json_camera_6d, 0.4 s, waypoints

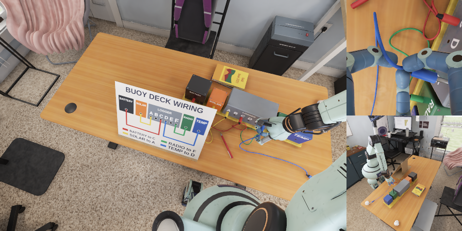R 379 81 729, -25 30 92, 60 -70 39, 7, tips 0 -18 133, 8 2 128, -9 3 128. Base. Head 17 66. Camera 817, 0 -40 -92
{"arm": {"position": [0.379, 0.081, 0.729], "rotation": [-0.762, -0.647, 0.006, 0.597, -0.700, 0.392], "gripper": 0.007, "thumb": [0.000, -0.018, 0.133], "index": [0.008, 0.002, 0.128], "middle": [-0.009, 0.003, 0.128]}, "base": [0.000, 0.000, 0.000], "head": [0.300, 1.157]}

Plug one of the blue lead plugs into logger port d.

{"arm": {"position": [0.347, 0.095, 0.783], "rotation": [-0.770, -0.638, -0.024, 0.567, -0.702, 0.431], "gripper": 0.007, "thumb": [0.000, -0.018, 0.133], "index": [-0.009, 0.003, 0.116], "middle": [0.007, 0.001, 0.116]}, "base": [0.000, 0.000, 0.000], "head": [0.301, 1.157]}
